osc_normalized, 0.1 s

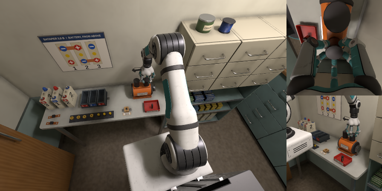R 673 -62 995, 0 0 -100, 50 -86 0, 49, tips 0 -33 147, 31 -10 147, 19 26 147, -19 26 147, -31 -10 147. Camera 12 166 1777, 54 -16 -82, -29 -96 0

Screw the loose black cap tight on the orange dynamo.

[0.000, 0.000, 0.000, -0.001, 0.000, -0.147, 0.61, 0.000, 0.050, -0.030, -0.067, 0.021, -0.049, -0.042, -0.059, -0.043, 0.042, -0.057, -0.048, 0.067, 0.023, -0.046]
